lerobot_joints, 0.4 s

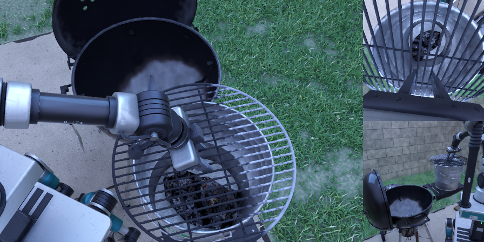R joints -20 20 14 94 -2 43 -6, 530 318 1060, 32 26 -91, -63 78 0, 44. Torso joints 152. Camera 625 -29 1858, -21 46 -87, 91 42 1
{"j1.pos": -19.7, "j2.pos": 19.6, "j3.pos": 13.5, "j4.pos": 93.6, "j5.pos": -2.1, "j6.pos": 43.1, "j7.pos": -6.0, "grip.pos": 35, "t1.pos": 152.0}

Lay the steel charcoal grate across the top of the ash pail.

{"j1.pos": -20.0, "j2.pos": 21.0, "j3.pos": 13.3, "j4.pos": 94.6, "j5.pos": -2.4, "j6.pos": 41.2, "j7.pos": -5.7, "grip.pos": 42, "t1.pos": 152.3}
